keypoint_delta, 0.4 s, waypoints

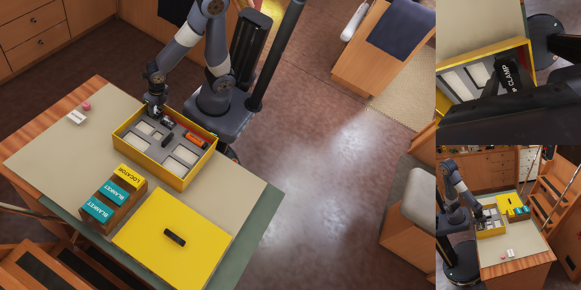R -66 1072 888, 0 100 0, 53 0 85, 41. Base. Camera 1191, 16 81 56, 98 -19 0

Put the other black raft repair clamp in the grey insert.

R499505500503499505496499494 B500500500
